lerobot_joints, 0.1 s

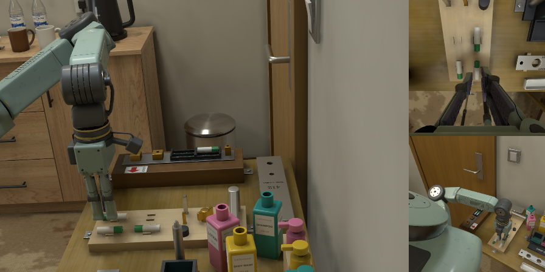R joints -40 109 73 133 65 89 -82, 502 -169 79, 0 0 -100, -24 -97 0, 18. Torso joints 552. Base. Camera 550 -1076 610, 15 90 -41, 98 -20 -8
{"j1.pos": -40.3, "j2.pos": 109.3, "j3.pos": 73.0, "j4.pos": 133.2, "j5.pos": 64.6, "j6.pos": 88.7, "j7.pos": -81.7, "grip.pos": 15, "t1.pos": 551.8, "forward.pos": 0.0, "left.pos": 0.0, "turn_left.pos": 0.0}

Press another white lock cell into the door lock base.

{"j1.pos": -40.4, "j2.pos": 109.1, "j3.pos": 73.3, "j4.pos": 133.4, "j5.pos": 64.9, "j6.pos": 88.4, "j7.pos": -81.6, "grip.pos": 15, "t1.pos": 551.9, "forward.pos": 0.1, "left.pos": 0.0, "turn_left.pos": 0.0}
